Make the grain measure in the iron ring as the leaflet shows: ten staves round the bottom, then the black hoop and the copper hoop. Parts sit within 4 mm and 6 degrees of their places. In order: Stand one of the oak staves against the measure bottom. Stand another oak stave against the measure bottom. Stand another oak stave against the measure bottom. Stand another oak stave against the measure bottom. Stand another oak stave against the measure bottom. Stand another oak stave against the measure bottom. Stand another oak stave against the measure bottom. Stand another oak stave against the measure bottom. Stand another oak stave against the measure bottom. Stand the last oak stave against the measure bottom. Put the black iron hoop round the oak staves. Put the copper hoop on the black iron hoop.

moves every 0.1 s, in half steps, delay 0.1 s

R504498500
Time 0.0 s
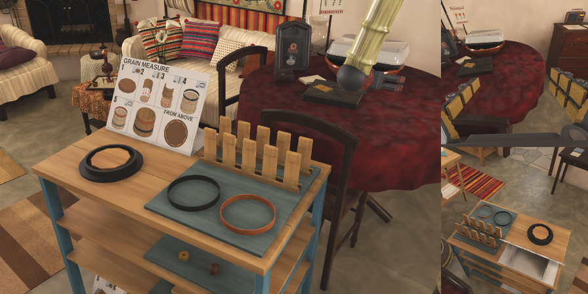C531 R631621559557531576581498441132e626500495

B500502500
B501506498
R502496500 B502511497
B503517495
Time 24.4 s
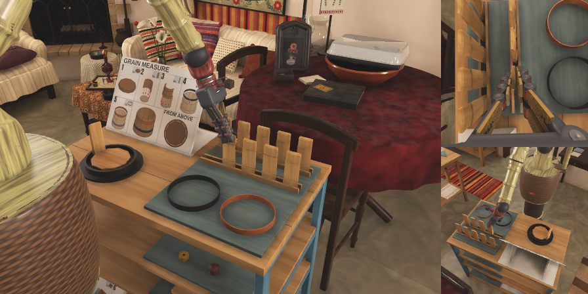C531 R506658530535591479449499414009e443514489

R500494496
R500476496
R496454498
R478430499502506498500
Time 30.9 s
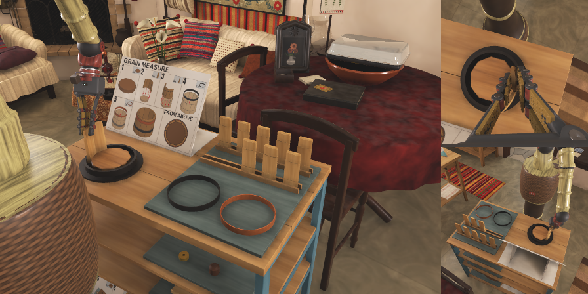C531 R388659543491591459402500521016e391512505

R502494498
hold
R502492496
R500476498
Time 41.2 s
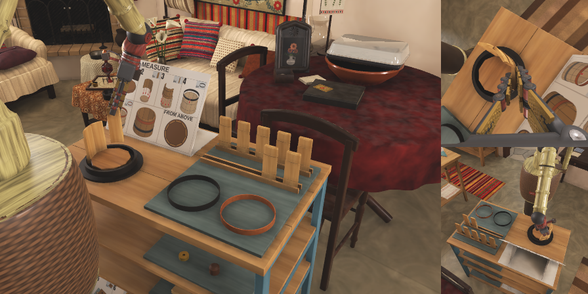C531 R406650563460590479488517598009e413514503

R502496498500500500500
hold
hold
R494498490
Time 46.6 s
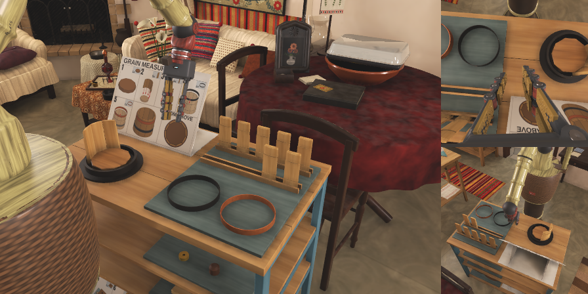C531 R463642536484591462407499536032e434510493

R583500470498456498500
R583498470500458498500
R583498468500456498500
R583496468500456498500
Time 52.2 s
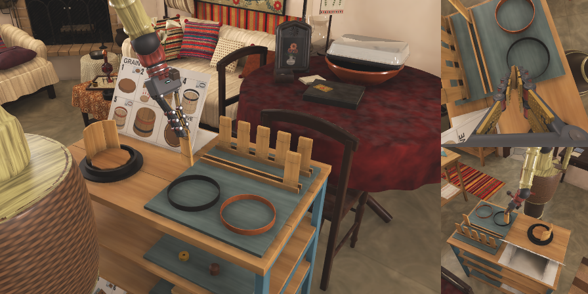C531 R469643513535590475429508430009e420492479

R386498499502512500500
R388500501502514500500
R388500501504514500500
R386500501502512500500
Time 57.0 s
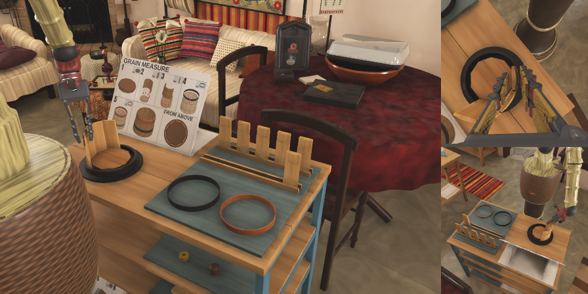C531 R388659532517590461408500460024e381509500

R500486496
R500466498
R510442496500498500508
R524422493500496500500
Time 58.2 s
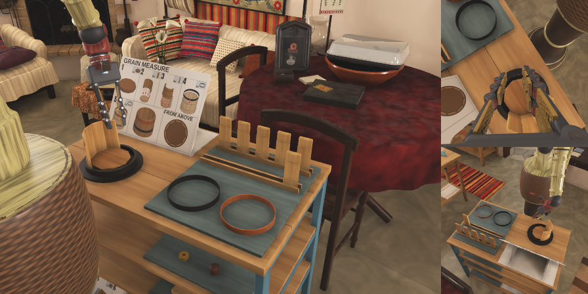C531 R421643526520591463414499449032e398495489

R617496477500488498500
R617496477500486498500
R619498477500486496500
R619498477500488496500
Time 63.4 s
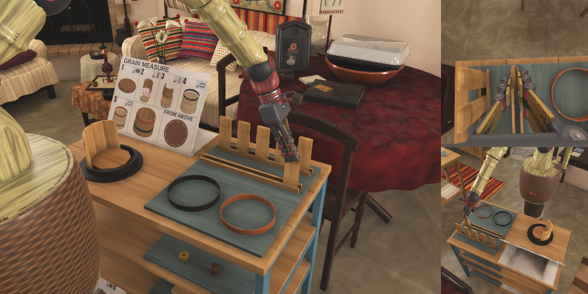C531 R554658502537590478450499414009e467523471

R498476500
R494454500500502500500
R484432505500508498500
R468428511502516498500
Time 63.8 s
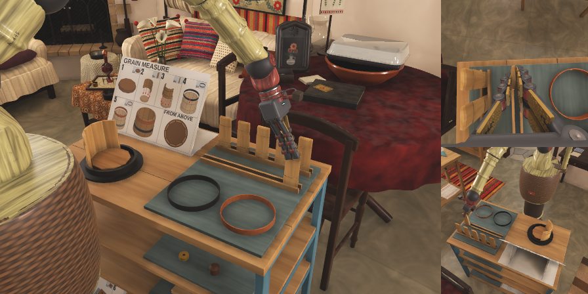C531 R554655502536590478449499414009e466520470

R453440518502526500500
R441462523500534500500
R437484527500540500500
R435492529500542500500
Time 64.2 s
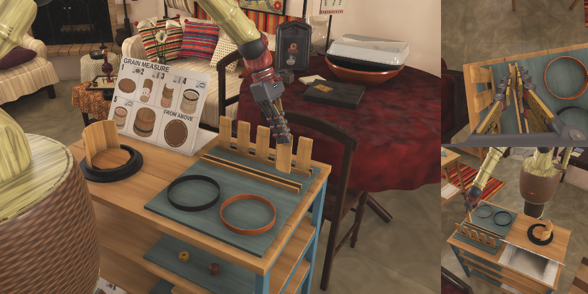C531 R546643505534590474436501423009e460512472

R435496527502542500500
R435496523502542498500
R435496523502542498500
R437496525502542498500
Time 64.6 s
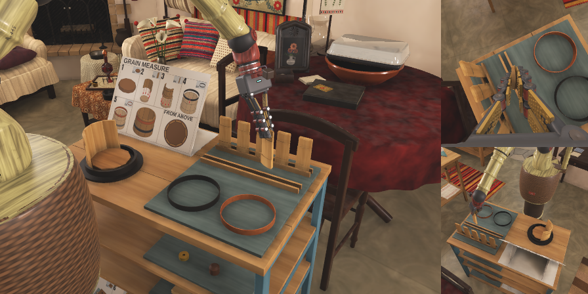C531 R533643511526590466417503444009e456513477

R437498527502542500500
R437498525500542500500
R437500525500542500500
R437498525502542498500
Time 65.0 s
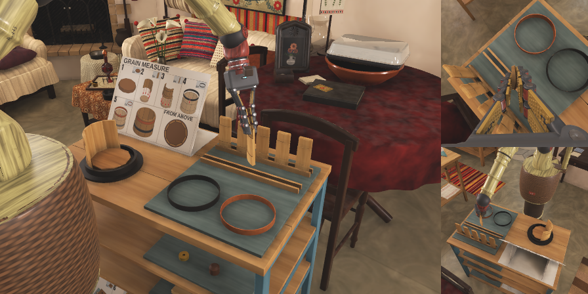C531 R521643516516590460405504470009e453515482

R437498525502540498500
R437498523500540498500
R437498523500542500500
R437498525500542500500
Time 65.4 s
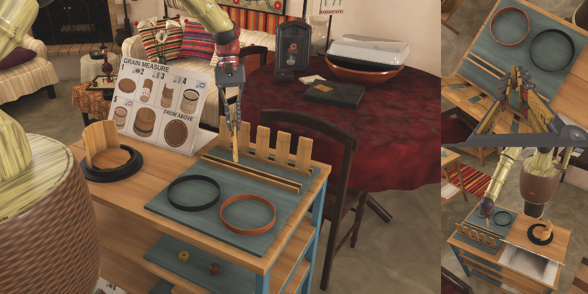C531 R509643521506590457400506498009e450516486

R439498525500542498500
R439498523500542498500
R439498523500542498500
R439496523502540500500
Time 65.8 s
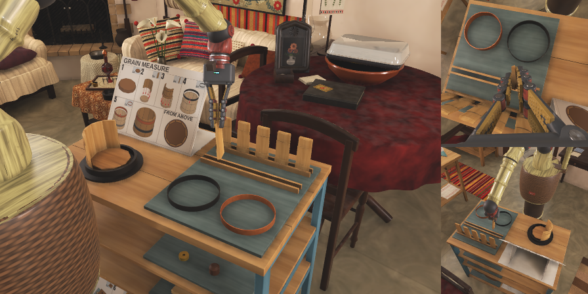C531 R497643527495590456404508527009e448518489

R439498523500540500500
R439498523500542500500
R439498523500542498500
R439496525500542498500
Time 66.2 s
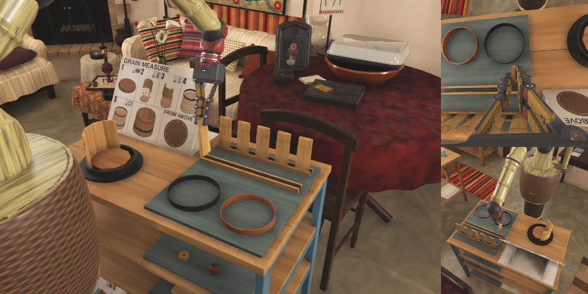C531 R484644532484590459415509553009e445518491

R439496523500542500500
R439498523500542500500
R439498523500540500500
R439498523498540500500
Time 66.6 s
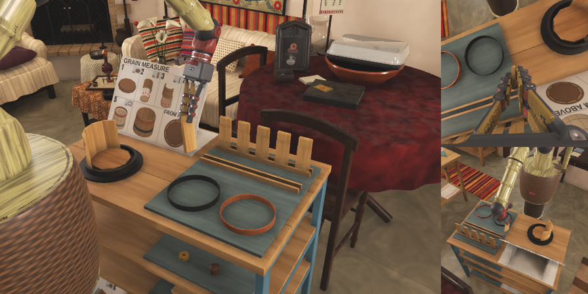C531 R472643537475590464434511575009e442517492

R439498521498542500500
R439496523500542500500
R439496523500542500500
R441496521500540500500
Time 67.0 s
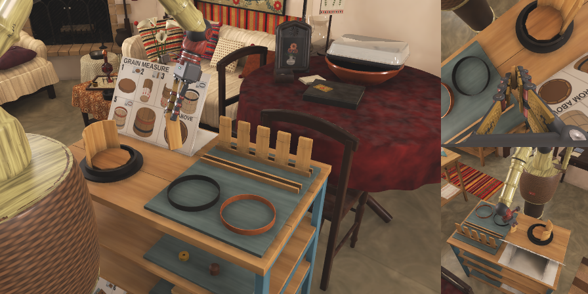C531 R460644542466590471458513590009e439514492

R441498521498542500500
R441498523498542502500
R439500523498542502500
R441502521500540500500
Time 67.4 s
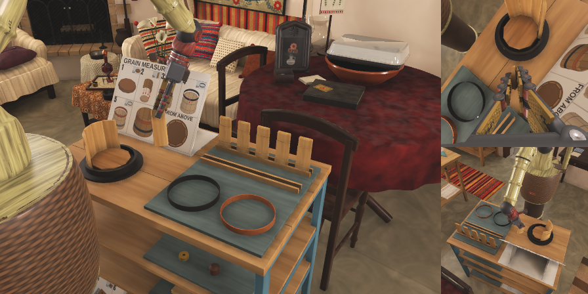C531 R448644547460589480485515598009e435511492

R441502521500540500500
R439502521500540502500
R439504521498542502500
R441510521498542502500
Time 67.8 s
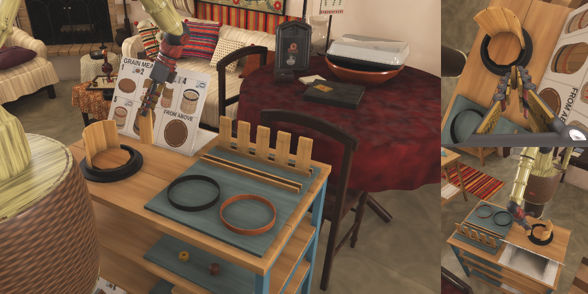C531 R435645552456589491513516598009e430508491

R443512521498542502500
R447514520500540502500
R459512514500532502500
R470510507500522500500
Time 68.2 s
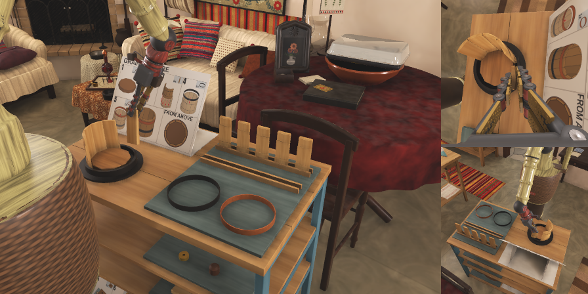C531 R424648557454589503540518590009e426506492

R488504503500512500500
hold
hold
R500496496
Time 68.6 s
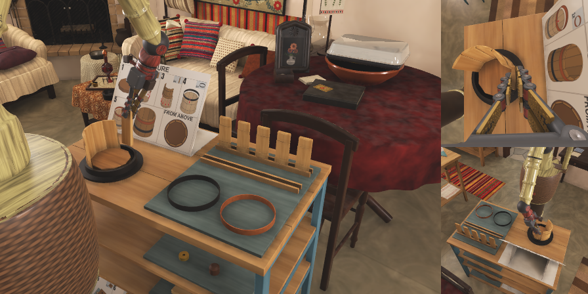C531 R420650558455589507550518585009e424506492

hold
hold
hold
R502496496
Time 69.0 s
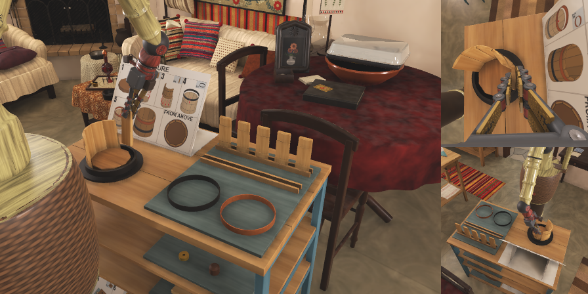C531 R419650558455589507549518585009e424506492

hold
hold
hold
R490500494502498500500
R482502491502496500500
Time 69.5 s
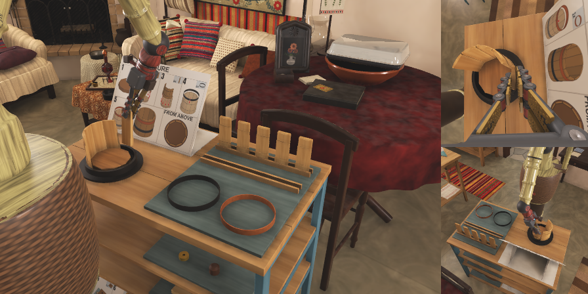C531 R420650558455589507549518585009e424506492

R480508491502496500500
R486510495
R494512496
R500508498
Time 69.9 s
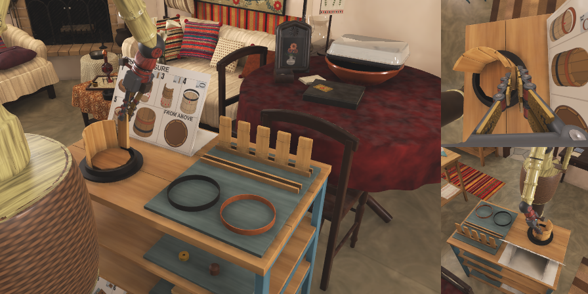C531 R416653557455589507548517586009e422507492

R502502498502500500500
R502498498506500498500
R495496488514500493500
R489498478520500489500
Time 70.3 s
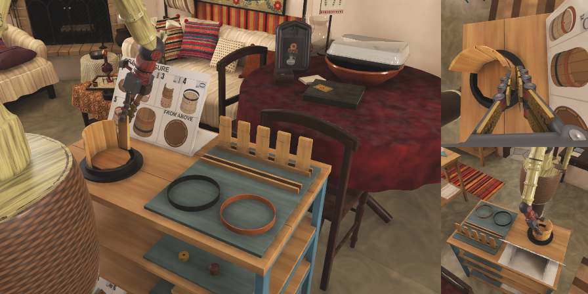C531 R416654557455589509548515587009e422507492

R487502475519500487500
R491506478514500489500
R495514488508500496500
R498520494
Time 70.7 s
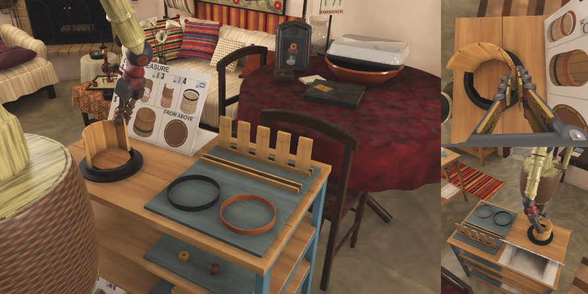C531 R414655553463591520548500587009e419503487

R500518496
R500510496
R500502496
hold
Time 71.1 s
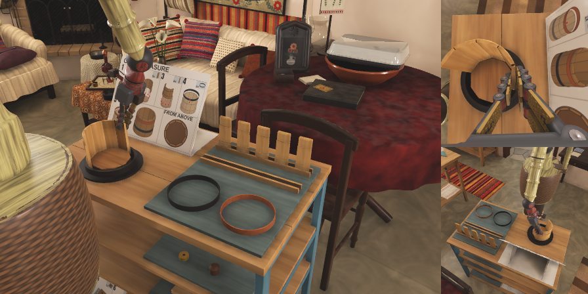C531 R414659553462590520548501588009e419506488

hold
R500498496500500500500
hold
R500498496500500500515
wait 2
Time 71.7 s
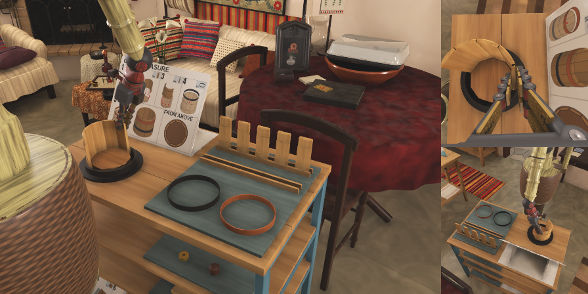C531 R414659553462590521548500588009e419506488

hold
hold
hold
R500484498
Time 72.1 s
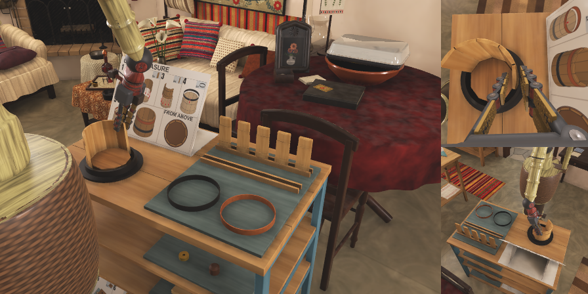C531 R414659553462590521548500588024e419506488

R500464496
R504444498500494500508
R512432497500486498500
R524436501500476498500
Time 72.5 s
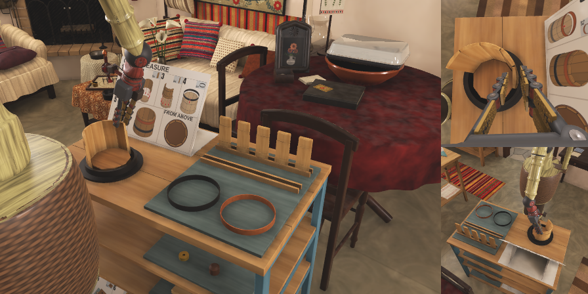C531 R414654553462590520547500588024e418502486

R534452500500466498500
R542472500498460498500
R546482502498456498500
R546488504498456498500
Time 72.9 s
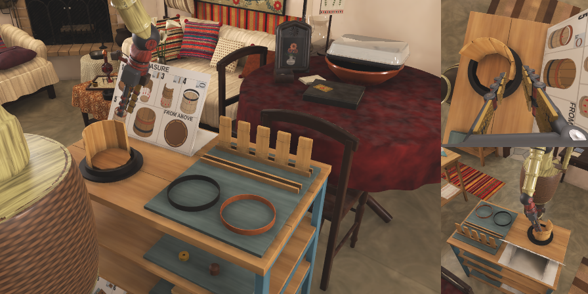C531 R420644553460591512528499596032e420498485

R544492502500458498500
R544494500500458498500
R544494500500458496500
R544496500500458496500
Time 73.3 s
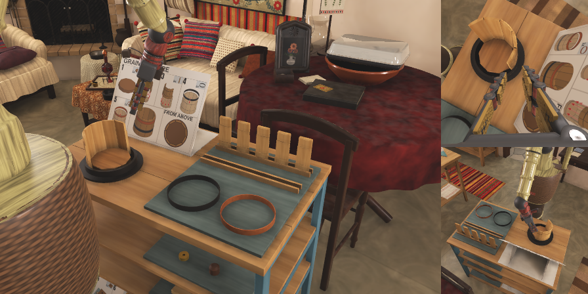C531 R429643555459591500498500600032e425503489

R542496502500458496500
R542496500500458498500
R542496502502458498500
R544498500502458496500
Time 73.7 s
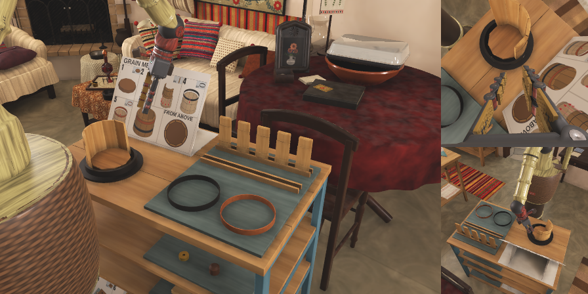C531 R437642556463592488469500595032e428508493

R544496500502458496500
R542496500500458496500
R542496500500458498500
R542498502502458498500
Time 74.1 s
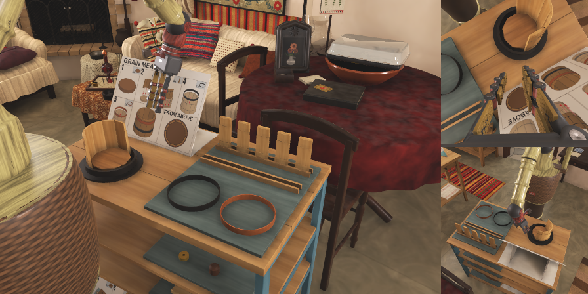C531 R446642556469593479443500582032e430512496

R544498502502458498500
R542498500502456496500
R542496500502456496500
R542496500502458498500
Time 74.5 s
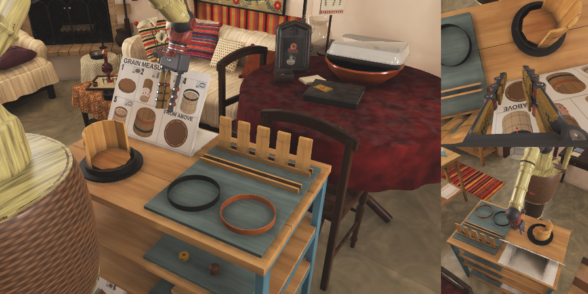C531 R455643557477593472421500562032e431517498

R542496500502458498500
R544496502504458498500
R542496500504458498500
R542496498502458498500
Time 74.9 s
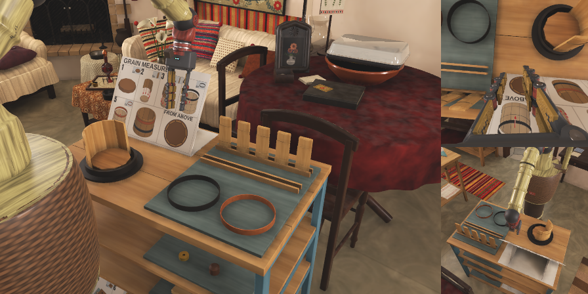C531 R463642558487594468407499536032e432520500

R542496500502458498500
R542498500502458498500
R542496500504458498500
R542496498504458500500
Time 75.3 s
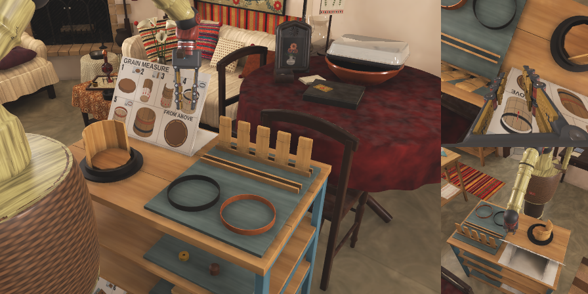C531 R472642559497594467400499507032e433521500

R542494498502458500500
R544496498502458500500
R542496502502458500500
R542496500504458500500
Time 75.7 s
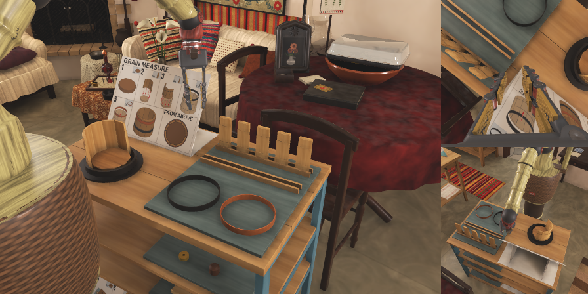C531 R480642559506595470402499478032e434521500

R542496500504458500500
R544496498504456500500
R544498498502456500500
R542500498502458500500
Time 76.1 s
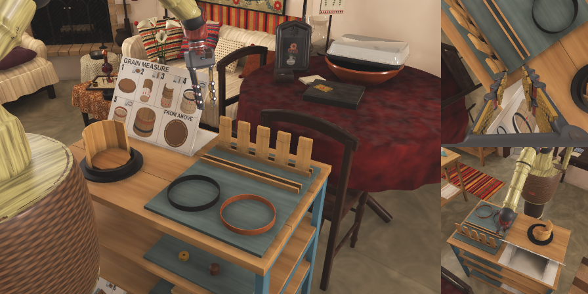C531 R489642560513596475413499450032e436520498

R542500500502458500500
R542502500502458500500
R542506500502458500500
R534512498502464500500
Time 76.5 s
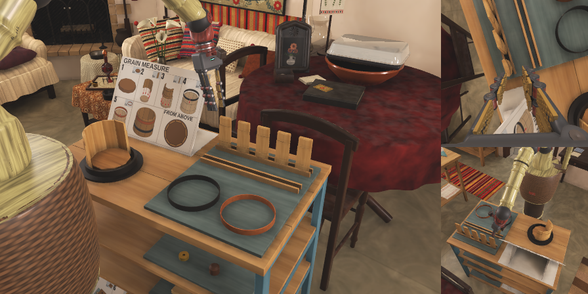C531 R497643561519596480432499427032e438519497

R524516497502470500500
R514512497502482500500
R506504498502492500500
hold
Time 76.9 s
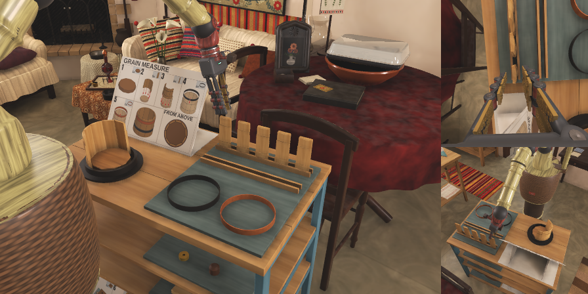C531 R503647561522596486448499414032e440521495

hold
R500496496500500500500
hold
R500498496
R500510496
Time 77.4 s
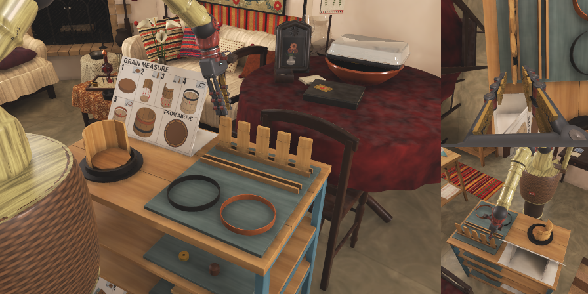C531 R503647561522596486449499414032e441520495

R500524496
R500542496
R502546498500502500488
R500538496
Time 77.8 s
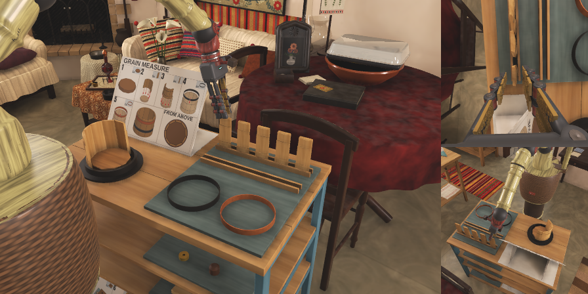C531 R503652561522596486449499414032e441524496

R500522496
R500508496
hold
hold
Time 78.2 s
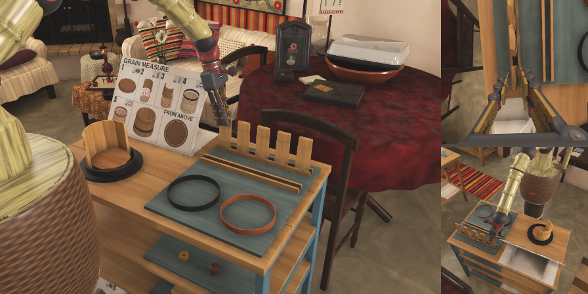C531 R503658560522596486448499414020e442528497

R500496496500500500480
hold
hold
hold
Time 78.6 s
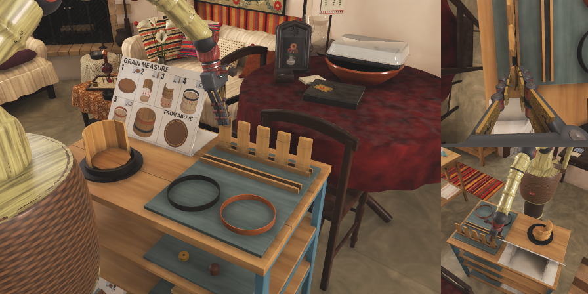C531 R503658560522596486448499414010e442528498

hold
hold
R500492498
R500476498
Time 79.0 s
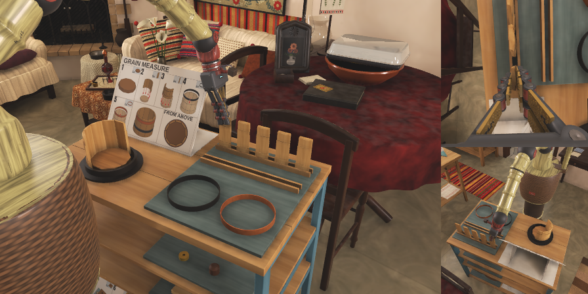C531 R503658560522596486448499414009e442528497

R496454496
R481432489
R461424476502500500500
R430438463
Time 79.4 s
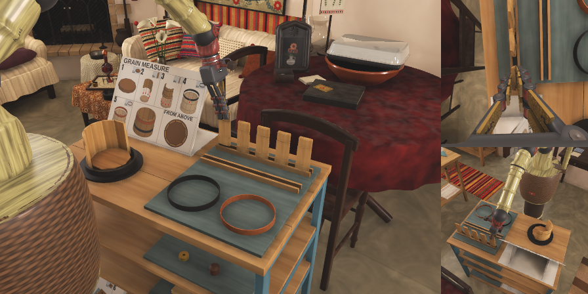C531 R502651560522596486448499414008e440522496

R408462450502500500500
R393486447502500498500
R393496445504500498500
R393500445
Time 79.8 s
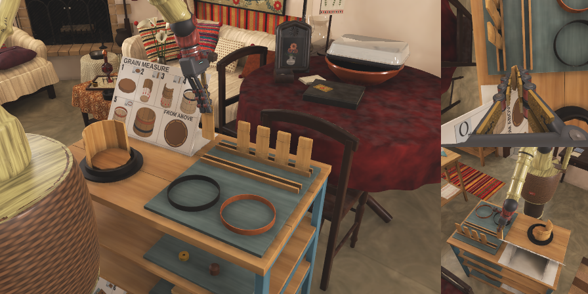C531 R486642551524596489449503414008e431505489

R395500445502500500500
R395500445504500500500
R395500443504500500500
R393498443504500500500
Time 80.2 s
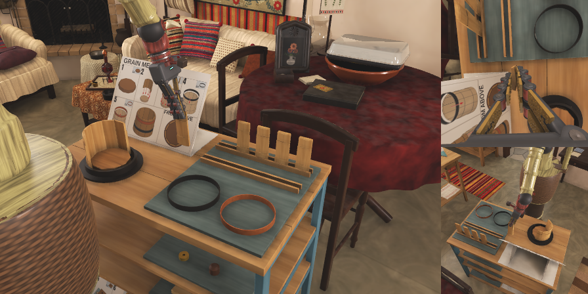C531 R464643541526596491449506414008e419496483

R393498445502500500500
R395500445502500500500
R395500445504500500500
R395500445504500500500
